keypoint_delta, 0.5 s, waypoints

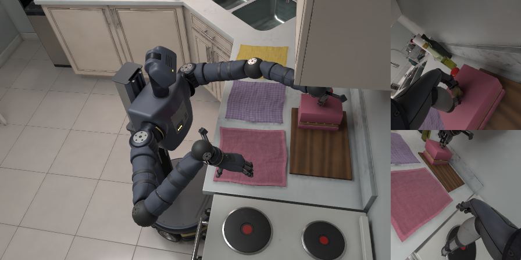R 20 1114 704, 0 100 0, 98 0 17, 96, tips 15 -12 123, 21 106 124, 4 106 125, -13 107 122, -28 104 102. L 432 1149 1061, 0 100 10, -57 8 -82, 9, tips 15 -35 123, 23 -61 125, 7 -58 124, -10 -43 56, -22 -42 51. Base. Camera 2196, -9 77 64, 99 11 0

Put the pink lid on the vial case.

R500500500 L500506502505498505494500491t501480492i498516494m499510494r500500500l500500500
